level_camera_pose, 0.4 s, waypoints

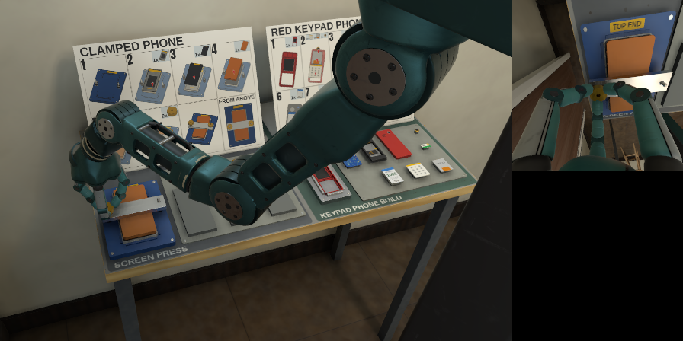R -263 774 724, 3 100 -2, 96 -4 -29, 20, tips 0 -17 151, 16 9 152, -17 10 152. Base. Camera 818, 4 67 74, 100 -7 0
R434694431503600498596496471020t500500500i500500500m500500500 B500500500

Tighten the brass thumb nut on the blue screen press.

R434694431503600499593497462017t500526484i466480473m535479472
